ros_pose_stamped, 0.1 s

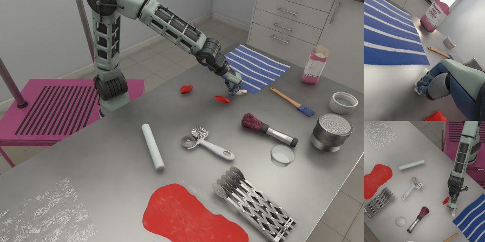R 832 -231 16, 4 0 -100, 100 -5 4, 0, tips 12 36 103, 18 42 106, 4 43 105, -11 38 102, -23 40 92. Camera 626 -1106 697, -1 71 -71, 100 1 0
pose: {position: {x: 0.8317, y: -0.2312, z: 0.0157}, orientation: {x: 0.724, y: 0.690, z: 0.012, w: 0.015}}
gripper: {position: 0.0000}
thumb: {thumb_x: 0.0117, thumb_y: 0.0360, thumb_z: 0.1028}
index: {index_x: 0.0182, index_y: 0.0424, index_z: 0.1055}
middle: {middle_x: 0.0039, middle_y: 0.0427, middle_z: 0.1049}
ring: {ring_x: -0.0108, ring_y: 0.0381, ring_z: 0.1022}
little: {little_x: -0.0235, little_y: 0.0399, little_z: 0.0918}

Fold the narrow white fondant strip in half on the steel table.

pose: {position: {x: 0.8316, y: -0.2296, z: 0.0174}, orientation: {x: 0.723, y: 0.690, z: 0.012, w: 0.014}}
thumb: {thumb_x: 0.0148, thumb_y: 0.0484, thumb_z: 0.0976}
index: {index_x: 0.0167, index_y: 0.0327, index_z: 0.1012}
middle: {middle_x: 0.0041, middle_y: 0.0393, middle_z: 0.1033}
ring: {ring_x: -0.0108, ring_y: 0.0380, ring_z: 0.1022}
little: {little_x: -0.0234, little_y: 0.0398, little_z: 0.0918}
